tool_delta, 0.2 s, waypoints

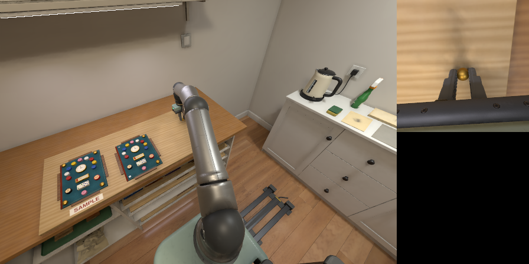R -111 661 776, 0 100 0, 83 0 56, 19. Base. Camera 700, 0 72 70, 100 0 0

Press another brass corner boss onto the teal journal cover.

R499487477500500500481
